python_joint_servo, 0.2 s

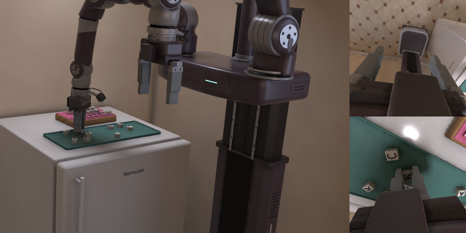R joints 67 59 28 84 0 8 -15, 206 -532 30, 0 -1 -100, -79 -61 0, 20. L joints -9 16 12 116 0 36 9, 392 134 321, 0 0 -100, 0 -100 0, 94. Torso joints 892. Base. Camera 1075 960 554, -65 -72 -26, -76 65 8
right.servo_j([1.170, 1.035, 0.495, 1.468, -0.001, 0.134, -0.256])
right.gripper.move(0.020)
left.servo_j([-0.160, 0.273, 0.211, 2.026, 0.001, 0.632, 0.159])
left.gripper.move(0.094)
torso.move(0.892)
base.move(0.000, 0.000, 0.000)

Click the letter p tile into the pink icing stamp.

right.servo_j([1.186, 0.960, 0.492, 1.519, -0.002, 0.163, -0.297])
right.gripper.move(0.000)
